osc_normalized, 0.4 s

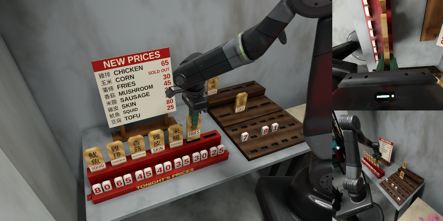R 331 341 151, -1 0 -100, 93 36 -1, 11. Base. Camera -294 399 685, 79 5 -61, 3 -100 -5

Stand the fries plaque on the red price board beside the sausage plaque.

[0.007, -0.003, -0.016, 0.000, 0.000, 0.000, 1.00, 0.000, 0.000, 0.000]
